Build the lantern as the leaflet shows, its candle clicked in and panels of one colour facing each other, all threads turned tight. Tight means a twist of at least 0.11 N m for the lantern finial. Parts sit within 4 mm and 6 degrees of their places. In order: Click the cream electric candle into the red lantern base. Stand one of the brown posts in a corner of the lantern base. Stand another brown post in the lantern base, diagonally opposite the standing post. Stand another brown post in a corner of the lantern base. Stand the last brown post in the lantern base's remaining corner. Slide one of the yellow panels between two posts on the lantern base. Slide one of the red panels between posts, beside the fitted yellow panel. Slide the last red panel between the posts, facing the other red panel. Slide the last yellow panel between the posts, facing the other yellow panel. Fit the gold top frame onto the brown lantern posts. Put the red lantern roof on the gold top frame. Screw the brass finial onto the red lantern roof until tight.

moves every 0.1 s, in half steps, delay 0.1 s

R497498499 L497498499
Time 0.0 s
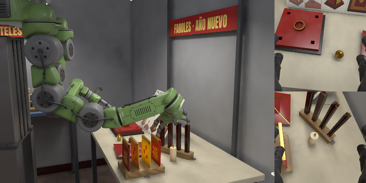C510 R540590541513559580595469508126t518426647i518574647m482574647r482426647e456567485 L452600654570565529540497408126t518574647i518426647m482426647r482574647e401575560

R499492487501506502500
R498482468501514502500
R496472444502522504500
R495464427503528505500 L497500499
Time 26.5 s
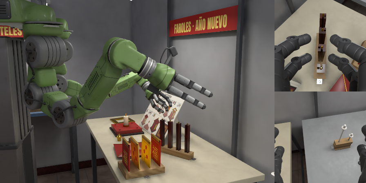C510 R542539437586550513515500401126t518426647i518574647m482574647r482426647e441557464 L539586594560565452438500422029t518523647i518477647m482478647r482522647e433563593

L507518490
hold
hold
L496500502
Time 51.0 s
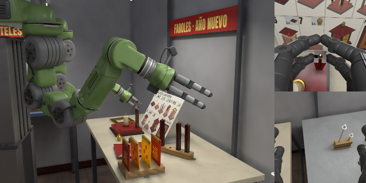C510 R542538438586550513515499401126t518426647i518574647m482574647r482426647e441557464 L500600677572564525533500406000t518507646i518493646m482484647r482517647e414569597

Lt500515501i500485501m500494500r500506500
Lm500494500
hold
hold
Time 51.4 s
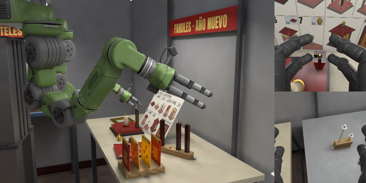C510 R542538438586550513515499401126t518426647i518574647m482574647r482426647e441557464 L500601677572565525533500406027t518522647i518479647m482478646r482522647e414569597

hold
hold
hold
hold
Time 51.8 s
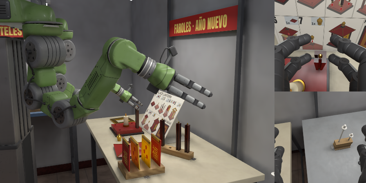C510 R542538438586550513515499401126t518426647i518574647m482574647r482426647e441557464 L500600677572564525533500406029t518523647i518478647m482477646r482523647e414569597

L495474494
L493450485
L502436466502506499500
L515434447500512500500
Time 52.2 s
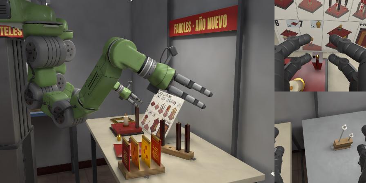C510 R542538438586550513515499401126t518426647i518574647m482574647r482426647e441557464 L500594675572564525533500405029t518523647i518478647m482477646r482523647e413568596

L531448428500520500500
L544464415499528498500
L549478411499532498500
L551486410500532500500
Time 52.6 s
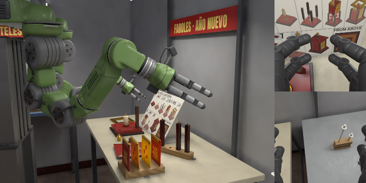C510 R542538437586550513515499401126t518426647i518574647m482574647r482426647e441557464 L508584659576564514517500402029t518523647i518478647m482477646r482523647e413565593

L550492408498532501500
L550494408498532501500
L550496408499532498500
L552498408499532498500
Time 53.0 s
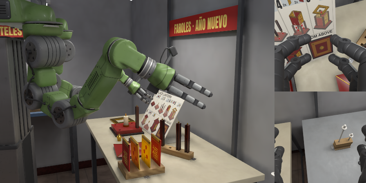C510 R542538438586550513515499401126t518426647i518574647m482574647r482426647e441557464 L519582639576564496495501400029t518523647i518478647m482477646r482523647e416564592

L552500408499532498500
L550500408500532500500
L550498408498532501500
L553498409498530501500
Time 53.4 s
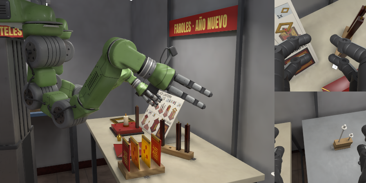C510 R542538437586550513515499401126t518426647i518574647m482574647r482426647e441557464 L532582616573564476469500405029t518523647i518478647m482477646r482523647e423563592

L551500410499530498500
L550500408499530498500
L549502411499530498500
L548506418500528500500
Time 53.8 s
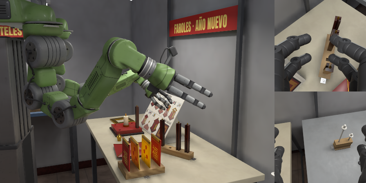C510 R542538437586550513515499401126t518426647i518574647m482574647r482426647e441557464 L542583599567564463451500413029t518523647i518478647m482477646r482523647e430561592

L540514430500524500500
L534522445499520498500
L523530465
L515530480500504500500
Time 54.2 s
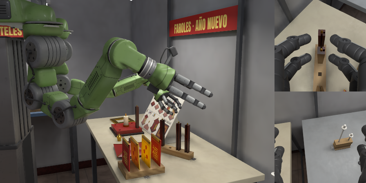C510 R542539437586550513515500401126t518426647i518574647m482574647r482426647e441557464 L550587584560564452437500422029t518523647i518478647m482477646r482523647e439559592

L505518491
hold
L498500501
hold
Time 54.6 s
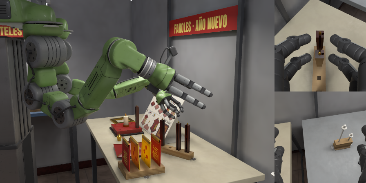C510 R542538437586550513515500401126t518426647i518574647m482574647r482426647e441557464 L552590582559564452437500423029t518523647i518478647m482477646r482523647e441560591

L498502501
L503514496
L508530494
L512538492499498498500
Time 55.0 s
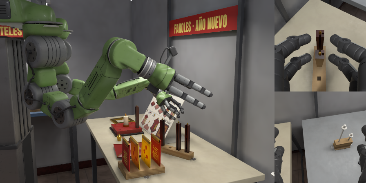C510 R542538437586550513515500401126t518426647i518574647m482574647r482426647e441557464 L553593582559564452437500423029t518523647i518478647m482477646r482523647e441560591

L511540490
L507534492
L505524496500500500500
L501512497
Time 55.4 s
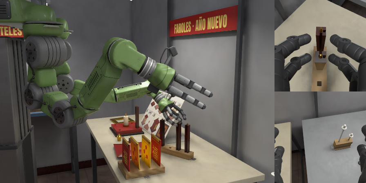C510 R542539437586550513515500401126t518426647i518574647m482574647r482426647e441557464 L556600580560564452437500422029t518523647i518478647m482477646r482523647e443562591

hold
hold
Lt500496500i500503500m500502500r500497500
Lt500494500i500505500m500504500r500495500
L498498501t500494500i500505500m500504500r500495500
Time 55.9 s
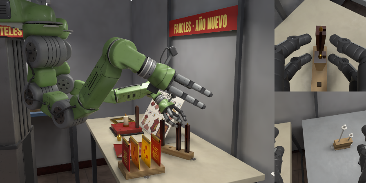C510 R542538437586550513515500401126t518426647i518574647m482574647r482426647e441557464 L556602580560564452437500422026t518521647i518479647m482478646r482522647e443563591

Lt500494500i500505500m500504500r500495500
Lt500494500i500505500m500504500r500495500
Lt500494500i500505500m500504500r500495500
Lt500494500i500506500m500504500r500495500
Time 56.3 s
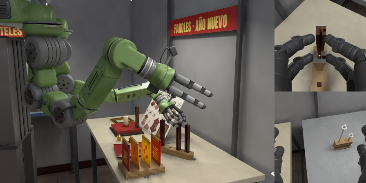C510 R542538437586550513515500401126t518426647i518574647m482574647r482426647e441557464 L556602580560564452437500422012t518513647i518485647m482482646r482516647e443563591

Lt500494500i500506500m500499500r500500499
Lt500494500i500506500m500499500
Li500506500
Lt500499499i500502499m500502499r500498499
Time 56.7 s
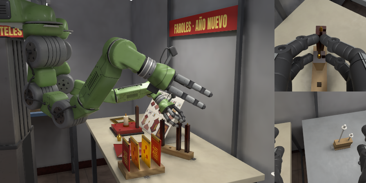C510 R542538437586550513515500401126t518426647i518574647m482574647r482426647e441557464 L556601580560564452437500422000t518506647i518491647m482481647r482516646e443563591

L498498501t500494496i500509495m500511496r500490497
L498496501t500492496i500511494m500513496r500488496
L498490501t500492496i500511495m500512496r500488496
L498484501t500497499i500503499m500505499r500495499
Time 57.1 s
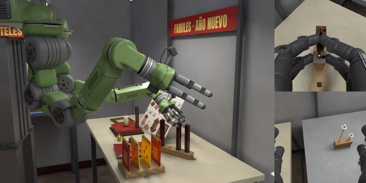C510 R542538437586550513515500401126t518426647i518574647m482574647r482426647e441557464 L556601580560564452437500422000t518505646i518493646m482483646r482515646e443563591

L498476501t500498499
L496468500
L496464500t500498499i500503498
L498466501r500495498
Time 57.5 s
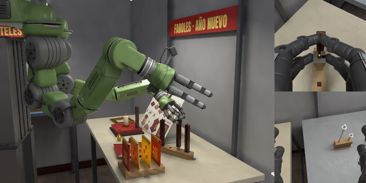C510 R542538437586550513515500401126t518426647i518574647m482574647r482426647e441557464 L556596580560564452437500422000t518505646i518492646m482483647r482515647e443561591

L498478501
hold
hold
hold
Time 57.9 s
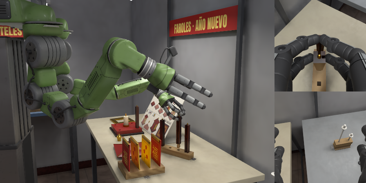C510 R542538437586550513515500401126t518426647i518574647m482574647r482426647e441557464 L556592580560564452437500422000t518505646i518492646m482483647r482515646e444560591

hold
L498498501
hold
hold
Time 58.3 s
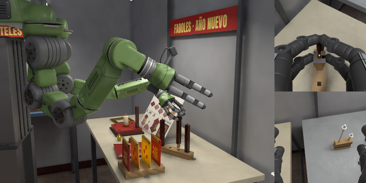C510 R542538437586550513515500401126t518426647i518574647m482574647r482426647e441557464 L556592580560564452437500422000t518505646i518492646m482483647r482515646e444560591

hold
L494476507
L489452518500498500500
L482432533500494500500e493488510
